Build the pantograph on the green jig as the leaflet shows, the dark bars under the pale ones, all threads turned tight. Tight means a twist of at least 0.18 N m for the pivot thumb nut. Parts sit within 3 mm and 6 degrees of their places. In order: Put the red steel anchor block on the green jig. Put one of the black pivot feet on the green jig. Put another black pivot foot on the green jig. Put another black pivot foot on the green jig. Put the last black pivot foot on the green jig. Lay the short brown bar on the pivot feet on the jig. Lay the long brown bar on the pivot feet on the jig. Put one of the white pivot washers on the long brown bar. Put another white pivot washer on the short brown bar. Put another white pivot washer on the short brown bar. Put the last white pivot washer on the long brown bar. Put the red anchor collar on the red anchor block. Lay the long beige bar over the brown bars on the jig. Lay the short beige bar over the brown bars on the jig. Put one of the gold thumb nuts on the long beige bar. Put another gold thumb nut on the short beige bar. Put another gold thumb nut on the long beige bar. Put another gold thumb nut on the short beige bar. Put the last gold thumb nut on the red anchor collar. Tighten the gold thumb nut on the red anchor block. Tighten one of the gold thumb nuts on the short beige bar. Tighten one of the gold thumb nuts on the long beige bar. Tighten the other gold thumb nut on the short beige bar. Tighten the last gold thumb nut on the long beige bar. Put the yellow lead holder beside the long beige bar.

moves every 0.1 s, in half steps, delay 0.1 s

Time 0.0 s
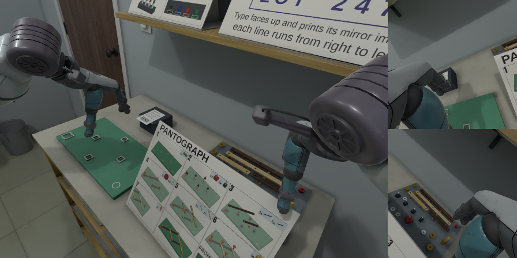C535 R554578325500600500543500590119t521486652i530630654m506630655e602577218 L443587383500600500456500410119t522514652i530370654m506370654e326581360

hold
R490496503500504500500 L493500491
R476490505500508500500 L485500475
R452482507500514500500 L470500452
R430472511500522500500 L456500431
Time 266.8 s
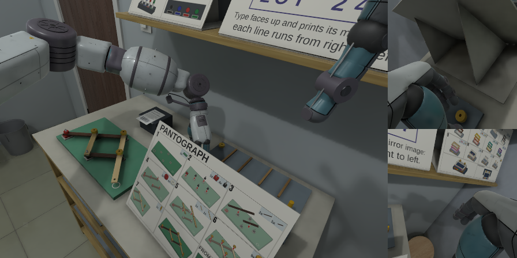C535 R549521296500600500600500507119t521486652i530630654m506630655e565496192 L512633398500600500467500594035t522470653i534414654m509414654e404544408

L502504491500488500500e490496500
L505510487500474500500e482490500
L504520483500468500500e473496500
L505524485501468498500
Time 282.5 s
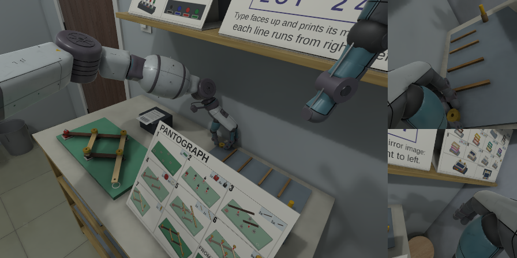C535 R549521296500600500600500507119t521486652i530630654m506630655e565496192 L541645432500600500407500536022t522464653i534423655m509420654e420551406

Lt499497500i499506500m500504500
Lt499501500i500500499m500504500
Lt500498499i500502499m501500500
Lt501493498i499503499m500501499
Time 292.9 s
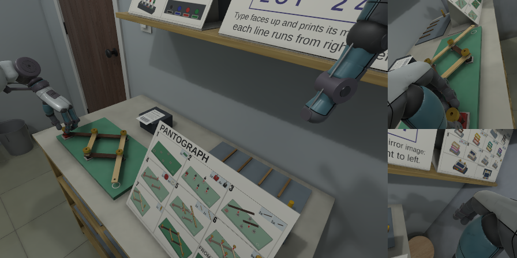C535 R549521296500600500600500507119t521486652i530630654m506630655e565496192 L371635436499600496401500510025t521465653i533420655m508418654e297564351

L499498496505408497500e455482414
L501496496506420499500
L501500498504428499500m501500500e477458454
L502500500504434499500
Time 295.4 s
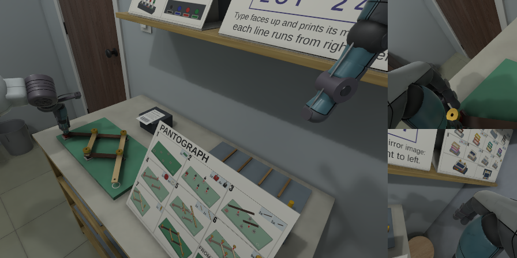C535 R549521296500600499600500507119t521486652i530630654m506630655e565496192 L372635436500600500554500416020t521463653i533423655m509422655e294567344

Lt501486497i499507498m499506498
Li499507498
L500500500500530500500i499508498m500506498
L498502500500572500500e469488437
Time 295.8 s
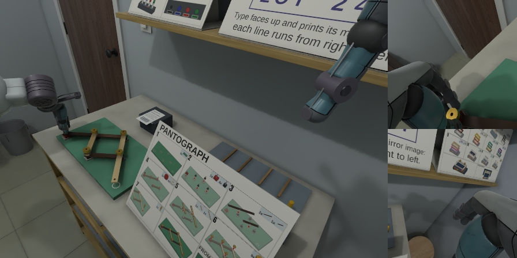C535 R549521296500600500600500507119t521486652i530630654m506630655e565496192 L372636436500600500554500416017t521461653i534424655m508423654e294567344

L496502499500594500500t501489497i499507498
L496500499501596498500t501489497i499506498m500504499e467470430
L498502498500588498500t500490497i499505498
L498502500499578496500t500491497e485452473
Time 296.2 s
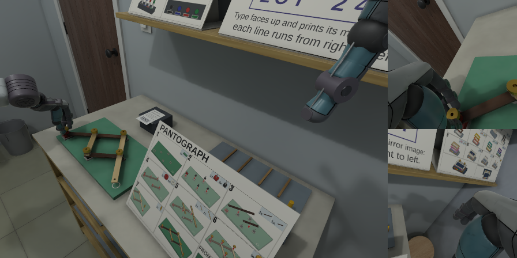C535 R549521296500600500600500507119t521486652i530630654m506630655e565496192 L372636436499600499500499400016t522461653i534424655m509424654e287562332

L498500500499568496500t500492498
L498500500501564496500t500491497i499506498e498456499
L498500500501562498500t500488497i499507498m500505498
L498500500500558498500e510454524
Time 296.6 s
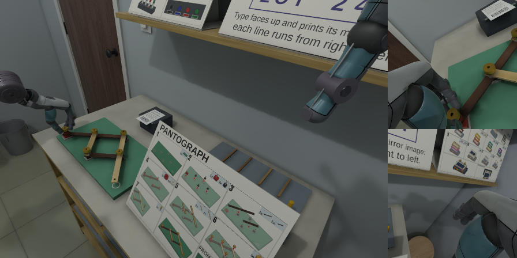C535 R549521296500600500600500507119t521486652i530630654m506630655e565496192 L372636436500600500451500413017t522461653i534424654m509424654e286551329

L499500502500556498500t501487497
L500500502500558498500
L500500502500564498500t500488497e508558519
L500500502498570499500
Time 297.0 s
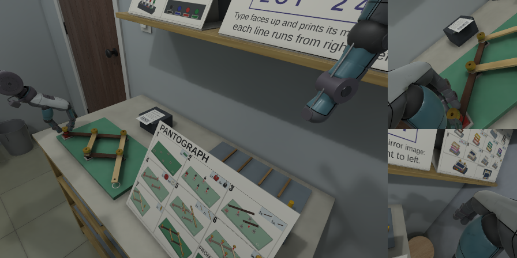C535 R549521296500600500600500507119t521486652i530630654m506630655e565496192 L371636436500600501421500439016t522461653i534424655m509424654e287548333

L500500502498576499500t500490497
L500502502498588500500m500504498e533544564
L500502502498602500500t500491497i499506498
L501500504498608500500
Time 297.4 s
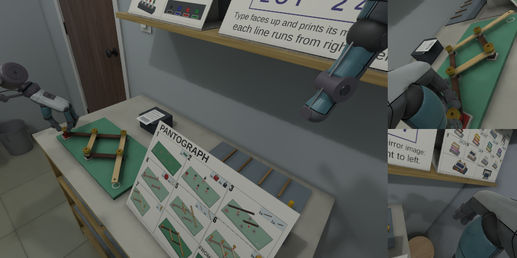C535 R549521296500600500600500507119t521486652i530630654m506630655e565496192 L371636436501600501402501480016t522461653i534424655m509424654e291559341

L501500504499610502500t500490497i499507498e562492601
L503500503499608502500t500488497i498508498m500505498
L502500501497608503500
L502500501497610505500e568478583
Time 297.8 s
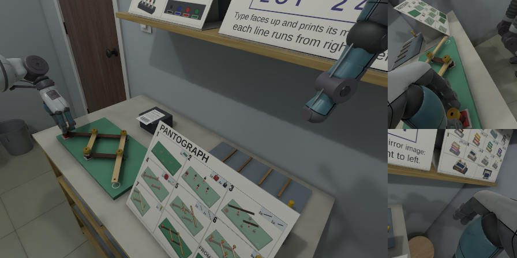C535 R549521296500600499600500507119t521486652i530630654m506630655e565496192 L371636437502600502421500561016t522461653i534424655m509424654e302559359

L502500501499600504500
L502500501499562502500
L500500502499524502500
hold
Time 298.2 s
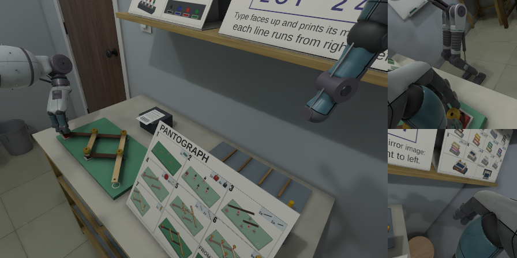C535 R549521296500600499600500507119t521486652i530630654m506630655e565496192 L372636437502600501473500596016t522461653i533424655m509424654e313556372

hold
L500500500
hold
L500500500500498500500t500492498i499505498m500503499
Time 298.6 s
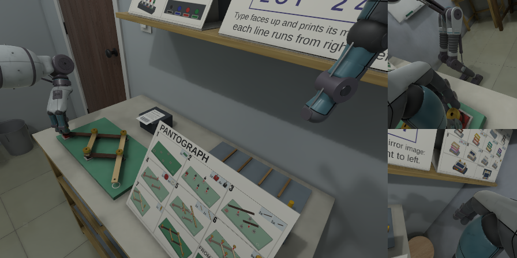C535 R549521296500600500600500507119t521486652i530630654m506630655e565496192 L371636437501600500475500597016t522461653i533424655m509424654e313556373

L500500500500486500500t500498500i500502500m500501500
L498500500500466500500t500501500i500499500m500499500
L498500500500436500500e467514463
L498502500500412500500i500499500m500499500
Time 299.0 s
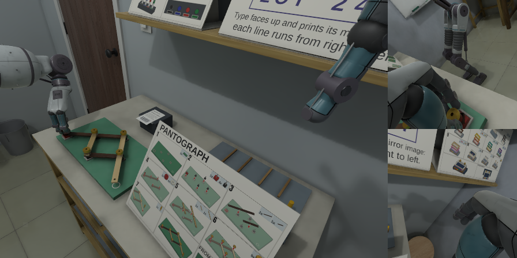C535 R549521296500600500600500507119t521486652i530630654m506630655e565496192 L371636437501600500464500593019t521462653i534423655m509423654e312556371

L498502499500398500500t500501500i500499500e439524422
L497500497501396498500t500503500i500497500m500497500
L499498496501394498500t500504500i499496500m500496500
L499500496501394498500t500502500m500497500e438506401
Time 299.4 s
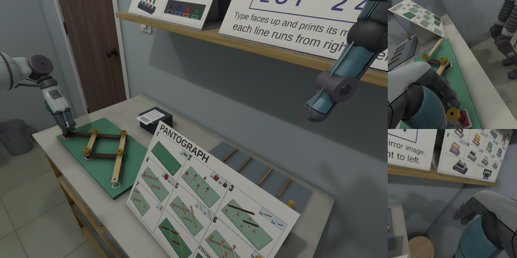C535 R549521296500600500600500507119t521486652i530630654m506630655e565496192 L371636437499600500414499551022t521464653i534421655m509421654e301559358

L500498498503396497500i500498500m500499500
L500498498503400497500e453484412
L500498498503410497500
L501498498503422497500t500501500
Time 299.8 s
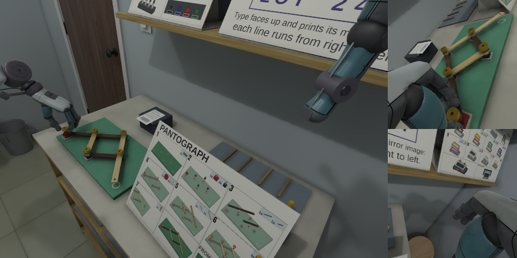C535 R549521296500600500600500507119t521486652i530630654m506630655e565496192 L371636436499600499402499480027t521466653i533418655m509418654e291557341

L501500498504430499500
L501500498504438499500e491436479
L501500498502444500500e494454485
L501500498501448498500e495480487
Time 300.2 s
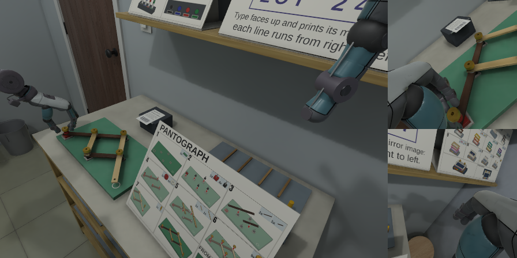C535 R549521296500600499600500507119t521486652i530630654m506630655e565496192 L371636436499600499422499438028t521466653i534417655m509418654e288545334

L501502498502448500500e495502487
L502500500502444500500
L502500500502440501500e496540493
L502498500502438501500
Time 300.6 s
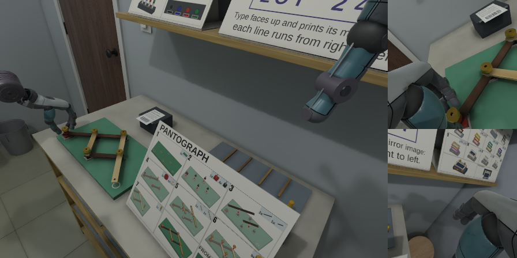C535 R549521296500600499600500507119t521486652i530630654m506630655e565496192 L371636436501600499455499411028t521466653i534417655m509418654e287544332

L502498500502428501500e507558513
L502500500500416502500
L502500501500404502500e525548556
L502500501501400504500
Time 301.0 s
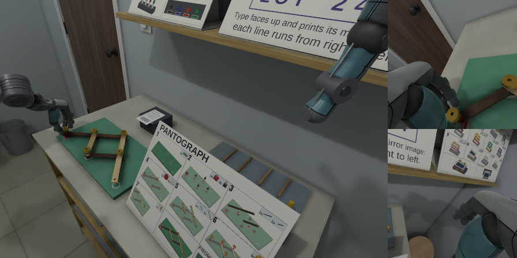C535 R549521296500600499600500507119t521486652i530630654m506630655e565496192 L372636435502600499504499400028t521466653i534417655m509418654e287554333

L504498501501422504500e540522575
L502500501499462504500
L500500500499490504500
hold
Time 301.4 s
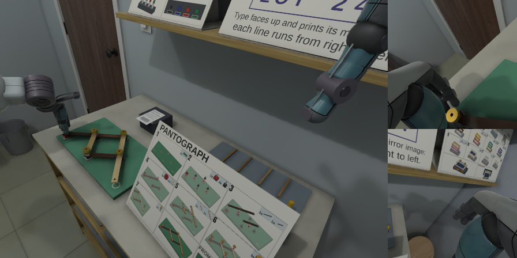C535 R549521296500600499600500507119t521486652i530630654m506630655e565496192 L372636436502600500553499415028t521466653i534417655m509418654e293560345

Li500502499
Lt500496500i500506499m500504500
Lt500495500m500505500
Li500504500m500505500
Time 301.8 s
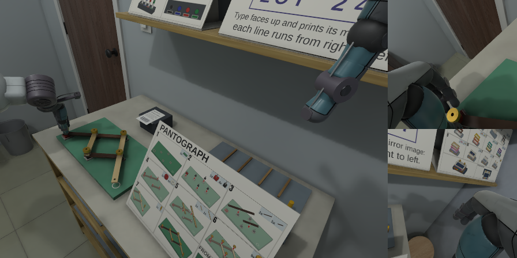C535 R549521296500600500600500507119t521486652i530630654m506630655e565496192 L372636436501600500554500416026t521466653i534420654m509419654e294559346

Lt500496500i500503500m500503500
Lt501497499i500501500m500501499
Lt501492498i499503499m500503498
Lt501487496i499505498m500505497
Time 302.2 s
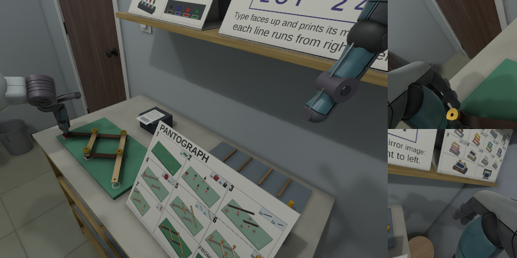C535 R549521296500600500600500507119t521486652i530630654m506630655e565496192 L372636436500600500554500416019t521462653i534423655m509423655e294559346

Lt501490497i499504498m500504498
L498500500500526500500t500492498i499504499m500504499
L498500500500568500500e467486438
L498500499500592500500t500491498i499505499
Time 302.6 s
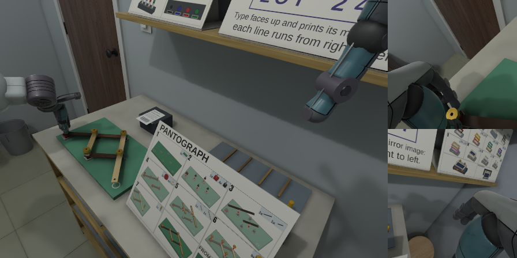C535 R549521296500600499600500507119t521486652i530630654m506630655e565496192 L372636436500600500549500413017t522461653i533423654m509423654e293559344

L495500497500596498500t501490498m500505499e468464431
L498500498499590496500t501488497i499506498m500506498
L498502500501576496500e487450470
L499502502501564498500i499507498e495452489
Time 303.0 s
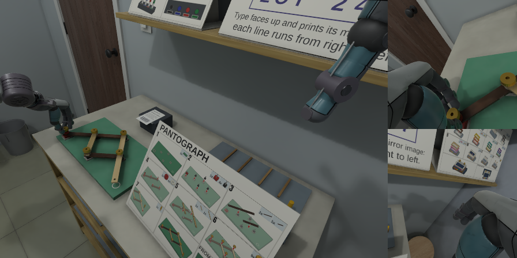C535 R549521296500600500600500507119t521486652i530630654m506630655e565496192 L372636435499600499486499401017t522460653i533423654m509423654e287551333

L498500500500560498500
L498500500500556498500
L499500502499552496500
L499500502500550498500
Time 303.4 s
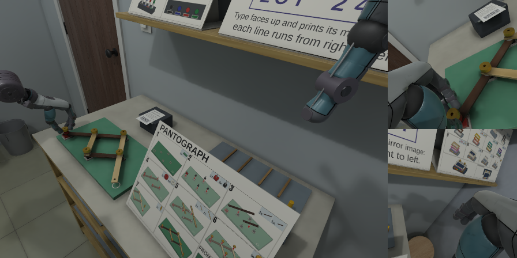C535 R549521296500600500600500507119t521486652i530630654m506630655e565496192 L371636435499600500446500416016t522461653i533423654m509424654e287540333

L499500502500550498500
L499502502500552498500
L499502502498558499500e500574508
L500500502498568499500t499488496
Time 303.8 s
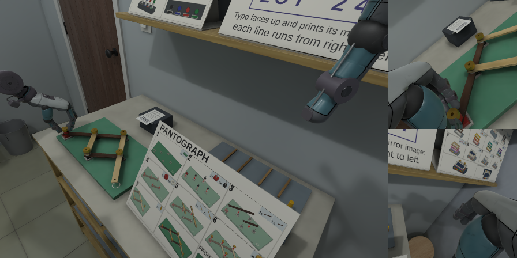C535 R549521296500600500600500507119t521486652i530630654m506630655e565496192 L371636436500600501420500440016t522461653i534423654m509424654e288542335

L500500502498574500500
L500500502500586500500
L500500502498598500500
L501500504498606500500
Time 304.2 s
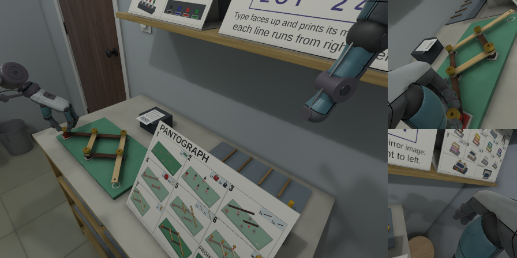C535 R549521296500600500600500507119t521486652i530630654m506630655e565496192 L371636436500600501401500488016t522460653i534423654m509423654e291555342

L501500504498608500500
L503500503499608502500
L502500501497608505500
L502500501497610505500e569486587
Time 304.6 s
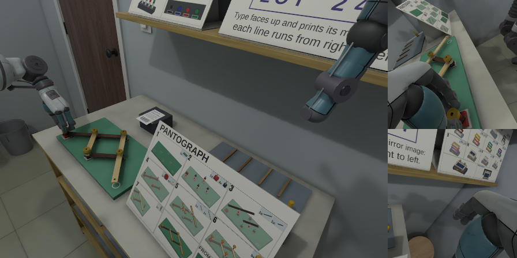C535 R549521296500600500600500507119t521486652i530630654m506630655e565496192 L371636436502600502419501559016t522460653i534423654m509423654e302556360

L502500501497602503500
L502500501499566502500
hold
hold
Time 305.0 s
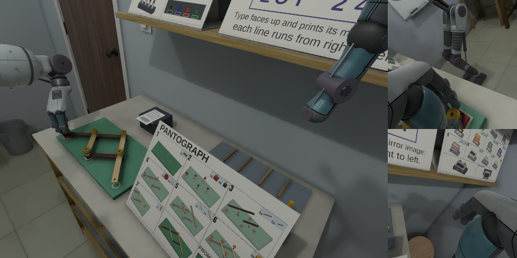C535 R549521296500600499600500507119t521486652i530630654m506630655e565496192 L371636437502600500472500596016t522461653i534424654m509423654e313553373

hold
hold
L500500502500502502500
L500500502500500502500t499491498i499505499m500504499
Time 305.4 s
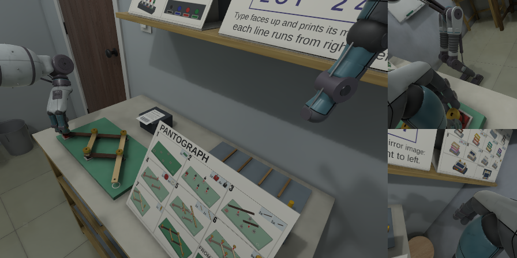C535 R549521296500600500600500507119t521486652i530630654m506630655e565496192 L371636437501600500474500597016t522461653i533424654m509423654e314553373

L500500500500488500500t500497499i500502499m500502499
L498500500500470500500t500501500i500500499m500499500
L498500500500438500500i500499500e468510466
L498500499500412500500m500499500
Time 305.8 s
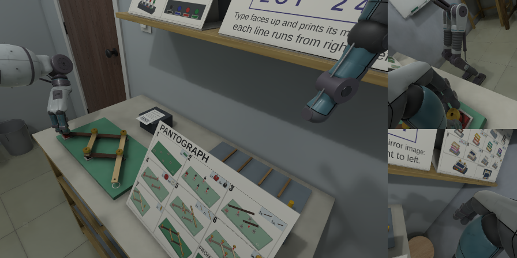C535 R549521296500600500600500507119t521486652i530630654m506630655e565496192 L371636437500600500465500594018t521462653i534423654m509423654e313553372

L498500499501398498500t500501500i500499500m500499500
L498500499501396498500t500503500i500497500m500498500e436510416
L498498499501396498500t500503500m500498500
L500498498501396498500m500498499e436502402
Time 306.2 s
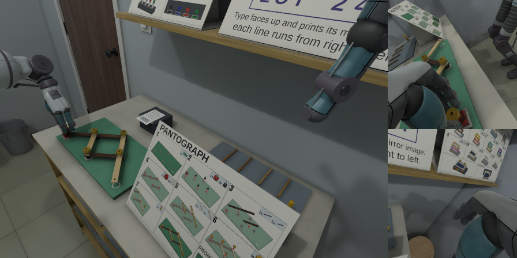C535 R549521296500600500600500507119t521486652i530630654m506630655e565496192 L371636437499600500415499552022t521463653i534421654m509420655e302555360

L500498498503394497500t501500500m500499500
L501498498503396497500m500499500
L499500496503410497500t500501500i500499500
L501498498503424497500e479446452
